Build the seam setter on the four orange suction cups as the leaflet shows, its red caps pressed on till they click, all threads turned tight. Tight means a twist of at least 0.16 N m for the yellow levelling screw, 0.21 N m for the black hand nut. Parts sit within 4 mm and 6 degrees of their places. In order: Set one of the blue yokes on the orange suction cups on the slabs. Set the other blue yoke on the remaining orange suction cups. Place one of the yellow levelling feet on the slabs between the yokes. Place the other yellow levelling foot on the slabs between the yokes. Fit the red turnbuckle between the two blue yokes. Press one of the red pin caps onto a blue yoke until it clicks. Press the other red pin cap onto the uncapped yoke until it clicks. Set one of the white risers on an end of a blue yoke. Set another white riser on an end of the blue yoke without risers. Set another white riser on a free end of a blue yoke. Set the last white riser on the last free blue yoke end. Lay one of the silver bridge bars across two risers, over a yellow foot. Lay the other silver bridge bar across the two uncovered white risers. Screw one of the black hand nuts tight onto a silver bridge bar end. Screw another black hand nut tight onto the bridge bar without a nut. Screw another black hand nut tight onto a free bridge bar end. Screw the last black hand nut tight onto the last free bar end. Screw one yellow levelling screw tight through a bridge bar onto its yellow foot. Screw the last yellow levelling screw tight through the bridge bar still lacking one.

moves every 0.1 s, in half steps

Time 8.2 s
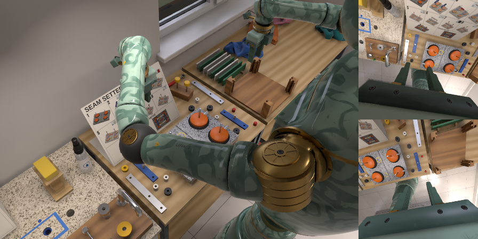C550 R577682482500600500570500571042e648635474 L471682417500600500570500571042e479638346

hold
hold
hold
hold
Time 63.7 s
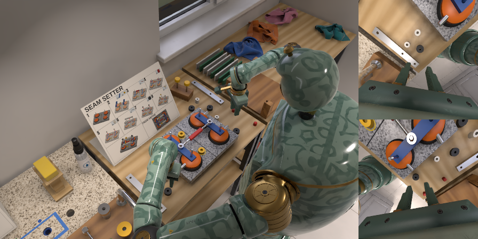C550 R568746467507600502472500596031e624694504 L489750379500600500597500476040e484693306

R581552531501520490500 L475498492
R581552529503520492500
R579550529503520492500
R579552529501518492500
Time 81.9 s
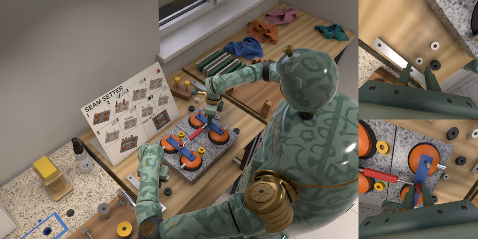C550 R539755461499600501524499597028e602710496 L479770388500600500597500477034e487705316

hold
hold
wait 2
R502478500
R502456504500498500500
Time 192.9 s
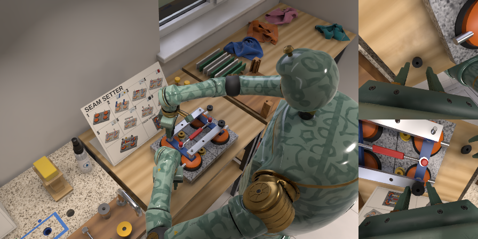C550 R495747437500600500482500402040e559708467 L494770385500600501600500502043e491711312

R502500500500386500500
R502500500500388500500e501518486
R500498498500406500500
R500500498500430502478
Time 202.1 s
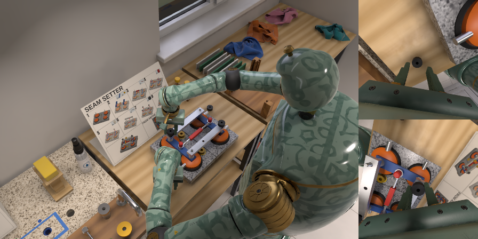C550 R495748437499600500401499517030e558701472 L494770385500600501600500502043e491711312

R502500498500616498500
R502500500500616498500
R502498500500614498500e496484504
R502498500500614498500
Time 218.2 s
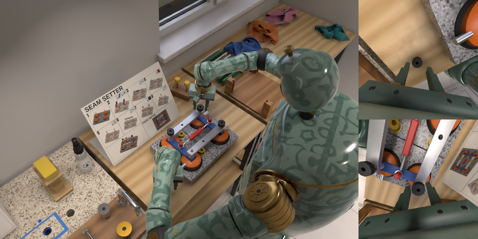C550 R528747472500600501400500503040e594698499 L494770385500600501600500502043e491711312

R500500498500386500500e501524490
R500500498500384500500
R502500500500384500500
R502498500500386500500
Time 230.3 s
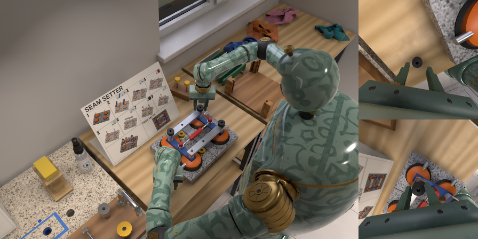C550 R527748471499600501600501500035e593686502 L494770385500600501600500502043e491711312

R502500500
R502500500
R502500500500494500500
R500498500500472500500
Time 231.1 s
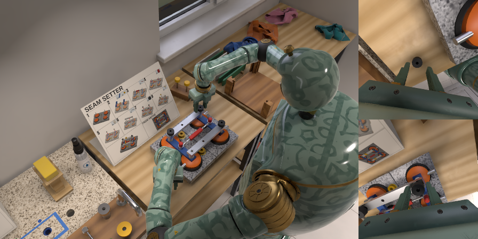C550 R528748471499600501576500565040e594688502 L494770385500600501600500502043e491711312

R500500500500384500500
R500500500500386500500
R502500500502384500500
R502498498502384500500e502522496
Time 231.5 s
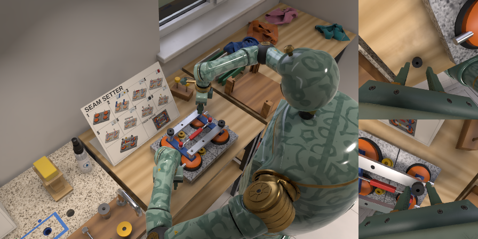C550 R528747472499600501499499600040e594691501 L494770385500600501600500502043e491711312

R500498498500384500500
R500500500500384500500
R500500500500384500500
R502500500500386500500
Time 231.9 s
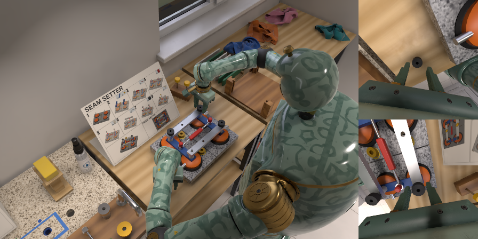C550 R528748471500600500423500564040e594696500 L494770385500600501600500502043e491712312

R500498500502384500500
R500498500500384502500
R502500500500384500500e503524492
R502500500500384500500
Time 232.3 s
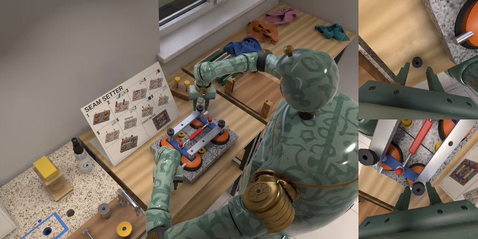C550 R528748472500600501402500481040e595699499 L494770385500600501600500502043e491712312

R500500498500384500500
R500500500500384502500
R500500500500384502500
R502498500500384500500e499522488
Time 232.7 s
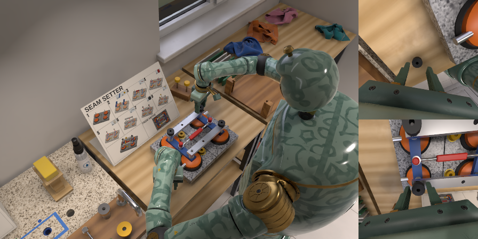C550 R528748472499600500451500413040e595703497 L494770385500600501600500502043e491712312

R502498498500386500500
R500500498500386500500
R500500500502384500500
R500500500500384500500
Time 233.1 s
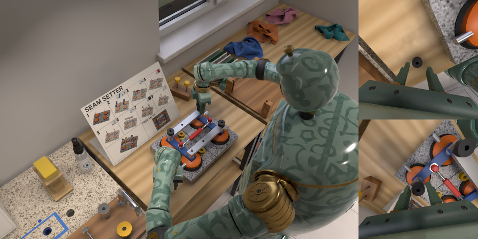C550 R528747472500600501536501407040e594708495 L494770385500600501600500502043e491711312

R500500500500388502500e501528484
R502500500500406502500
R502500498500430500478
R500498498500462500500
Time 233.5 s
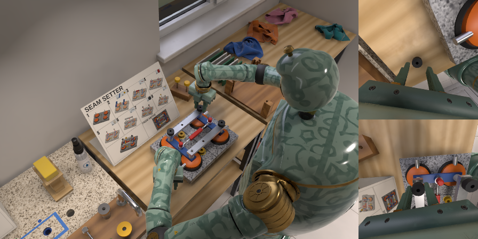C550 R528748472499600501584501445031e595712492 L494770385500600501600500502043e491712312

hold
hold
R500500498500504500500
R500500498500526500500
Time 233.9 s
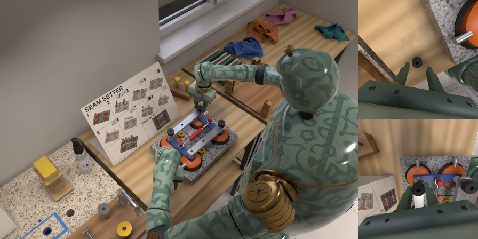C550 R528748472499600501583501444031e595712492 L494770386500600501600500502043e491711312

R500500498500556500500
R500500498500584500500e501486508
R500500498500606500500
R500500498500614500500
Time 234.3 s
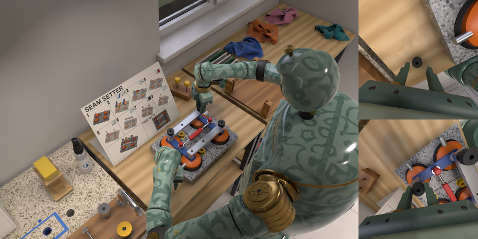C550 R528748472499600501530501405031e595709494 L494770385500600501600500502043e491711312

R500500500500616500500
R500500500500616500500e501482510
R500500500500616500500
R500500500500616500500
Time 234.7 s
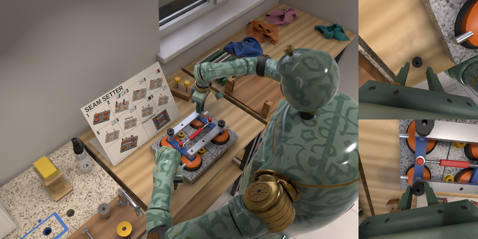C550 R528748472499600501446501416031e595704497 L494770385500600501600500502043e491711312

R500500500500618500500
R500500500500616500500
R500500500500616500500e501486506
R500500500500616500500
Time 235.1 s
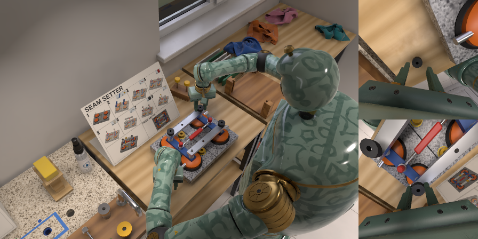C550 R528748471500600501401500487031e594700499 L494770385500600501600500502043e491711312

R500500500500616500500
R500500500500614500500
R500500500500616500500
R502500500500616500500e501488506
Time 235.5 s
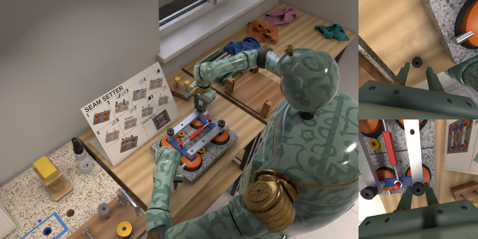C550 R527748471500600501427499568031e594696500 L494770385500600501600500502043e491711312

R502500500500616500500
R502500500500616500500
R502500500500616500500
R502500500500616500500
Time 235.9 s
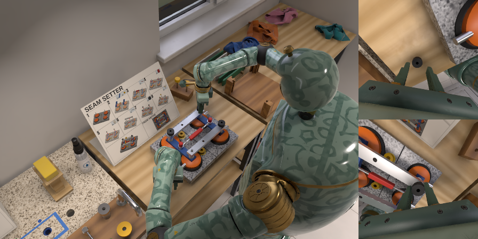C550 R527748471500600500505500600031e594692501 L494770385500600501600500502043e491712312

R502500500500614500500
R502500500500614500500
R502500500500616500500e498490502
R502500500500616500500
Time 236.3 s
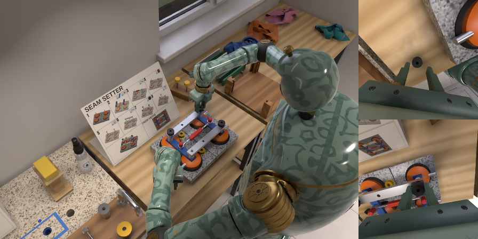C550 R527748471499600500580500561031e593689502 L494770385500600501600500502043e491712312

R502500500500612500500
R502500500500594500500
R502500500500572500500
R502500500500540500500
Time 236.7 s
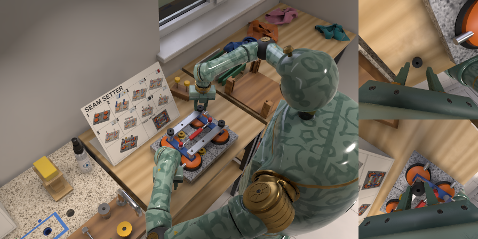C550 R528748471499600501600501502031e593686503 L494770385500600501600500502043e491712312

hold
hold
hold
R502500500500500500510
hold
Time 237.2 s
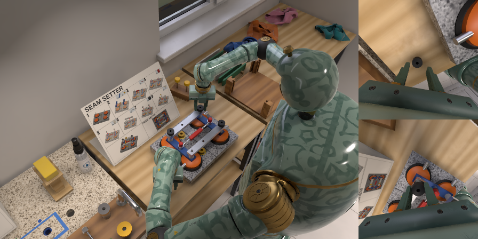C550 R528748471499600501600501500035e593686503 L494770385500600501600500502043e491712312

hold
R500498500
R500498500500484500500
R500498500500460500500
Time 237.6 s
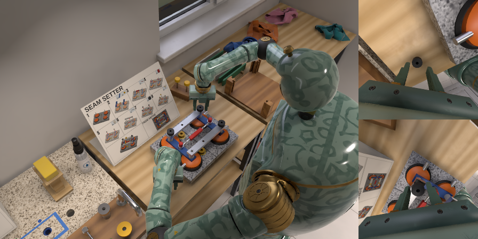C550 R528748472499600501600501504041e593686503 L494770385500600501600500502043e491712312

R500498498500432500500
R500498498500404500500
R500500500500388500500
R500500500500384500500e504522496
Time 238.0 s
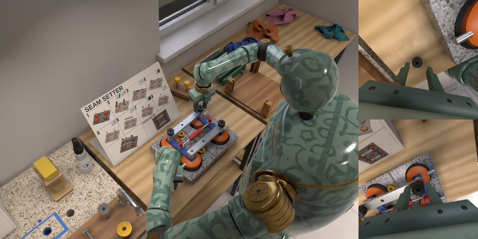C550 R528748471500600500576500565041e593688502 L494770385500600501600500502043e491712312

R500500500502386500500
R502500500502386500500
R502498498500384500500
R500498498500384500500
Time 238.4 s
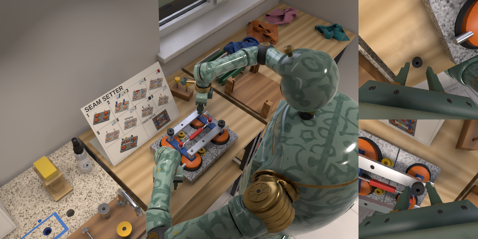C550 R528748471500600501499499600041e594692501 L494770385500600501600500502043e491712312

R500500500500384500500
R500500500500384500500
R502500500500386500500
R502500500500384500500e503522494
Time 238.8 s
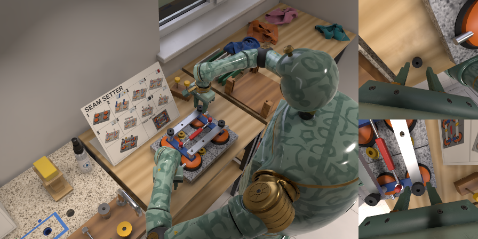C550 R528748471500600501423499564041e594695500 L494770385500600501600500502043e491712312

R500500500500384500500
R500500500500384500500
R500498500500384502500
R500498498500384502500
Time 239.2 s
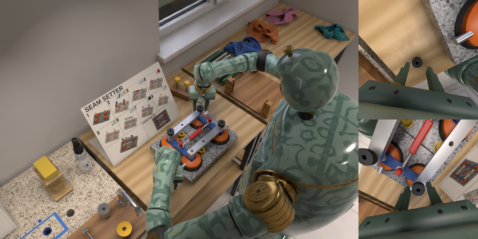C550 R527748472499600500402499481041e595700499 L494770385500600501600500502043e491712312

R502500498500386500500e501522490
R502500500500384500500
R500500500500384500500
R500500500500384500500
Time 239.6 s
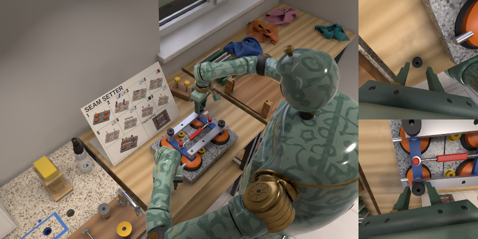C550 R528748472500600500451500413041e595704497 L494770385500600501600500502043e491711312

R500498500500384502500e501524488
R502500498500384502500
R502500498500384500500
R500498500502384500500
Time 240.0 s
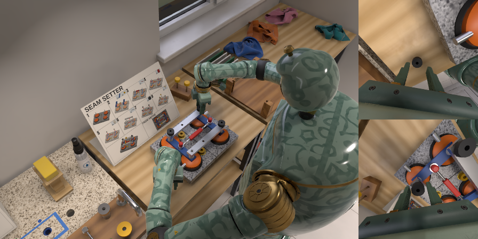C550 R528748471499600500536500407041e595708495 L494770385500600501600500502043e491711312

R500500500500398500500e499524486
R500500500500418500500
R502500500500446500477
R502498500500476500500
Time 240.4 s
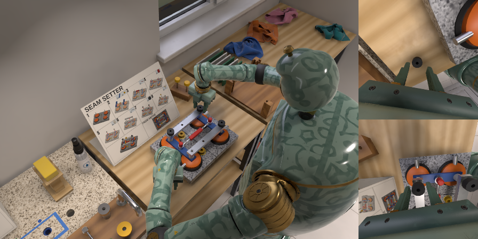C550 R527748472499600501581501442040e595712492 L494770385500600501600500502043e491712312

R502498500500494500500
hold
R500498498500514500500
R500498498500540500500
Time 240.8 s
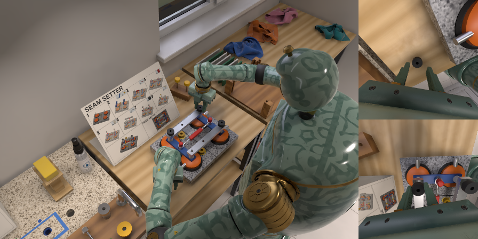C550 R528748472500600501583501444029e595712492 L494770385500600501600500502043e491711312

R500500498500570500500
R502500500500596500500e503484510
R502500500500612500500
R502500500500614500500
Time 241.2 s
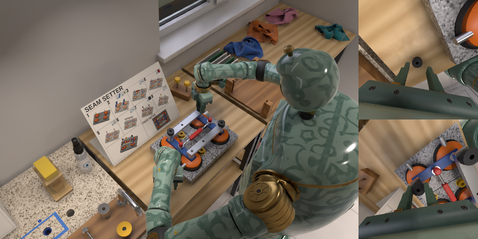C550 R528748472499600501530501405029e595708495 L494770385500600501600500502043e491711312

R502500500500616500500
R500500500500616500500e499482510
R500500500500616500500
R500500500500616500500
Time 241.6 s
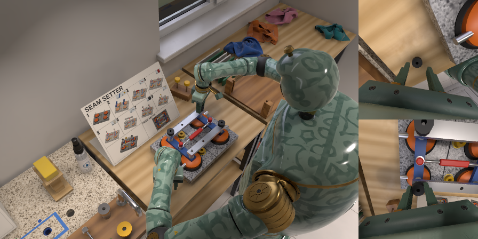C550 R528748472499600501446500416029e595704497 L494770385500600501600500502043e491712312

R502500500500614500500
R502500500500616500500
R502500500500616500500e498486504
R502500500500614500500
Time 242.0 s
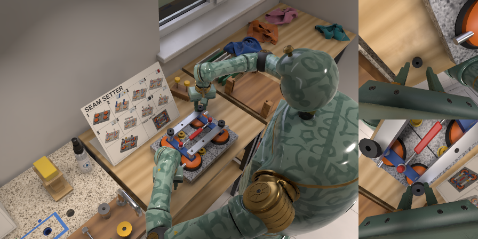C550 R528748471499600501401499487029e595699499 L494770385500600501600500502043e491711312

R500500500500616500500
R500500500500616500500
R502500500500616500500
R502500500500616500500
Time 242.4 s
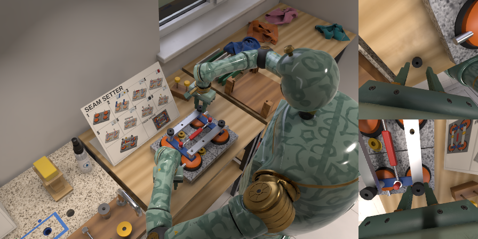C550 R528748471499600501426499568029e594695500 L494770385500600501600500502043e491711312

R502500500500616500500e500490504
R502500500500616500500
R502500500500614500500
R502500500500616500500
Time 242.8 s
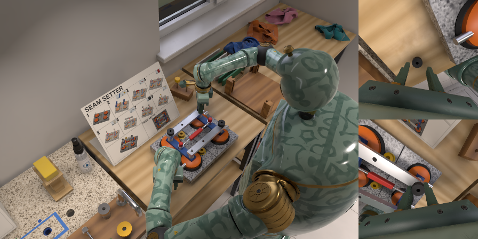C550 R528748471500600501504499600029e594692501 L494770385500600501600500502043e491711312

R502500500500606500500
R502500500500588500500
R500500500500560500500
R500498502500528500500
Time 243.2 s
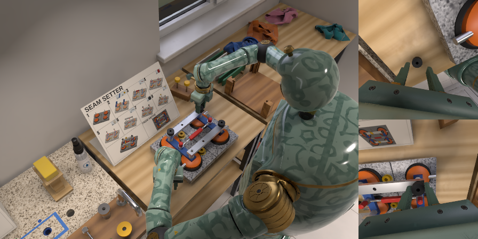C550 R528748471500600501561500579032e593689502 L494770385500600501600500502043e491711312

hold
hold
R500498502500536502500
R500498502500568502500
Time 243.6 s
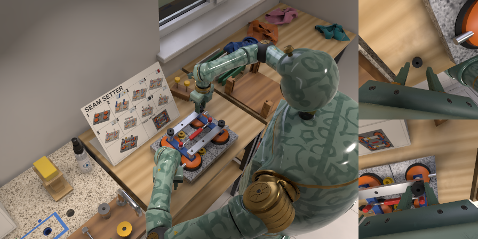C550 R528748471499600500571500571031e594689502 L494770385500600501600500502043e491711312

R500498502500578500500
R500498500500578500500
R502498500500578500500
R502498500500574500500
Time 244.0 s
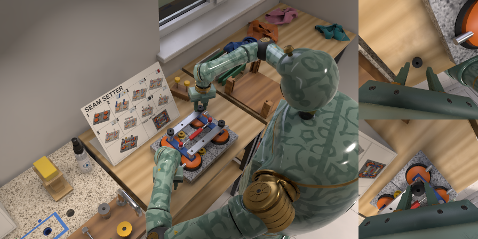C550 R528748471499600501598501521032e593686502 L494770385500600501600500502043e491711312

R500498502500546500500e500500500
R502498500500518500500
R502500500500506500500
hold
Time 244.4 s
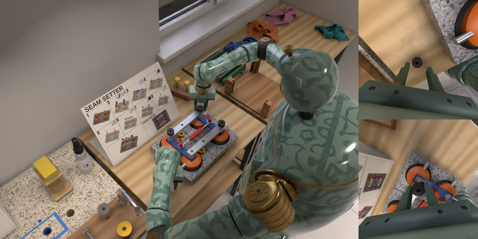C550 R528748472499600501600501501031e593686502 L494770385500600501600500502043e491711312

hold
R502500500500502500510
hold
hold
